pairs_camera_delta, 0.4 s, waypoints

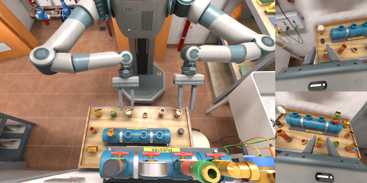R -55 88 731, 3 97 25, -100 2 4, 46. L 239 78 692, 1 96 28, -100 0 4, 46. Base. Camera 796, -4 -43 -90

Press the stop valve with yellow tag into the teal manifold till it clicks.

R: position x=+2 y=+5 z=+6 rotation rx=+0.2 ry=+0.1 rz=+0.2 | L: position x=+0 y=+0 z=+0 grip=-1 | base forward=+0 left=+0 turn_left=+0.0
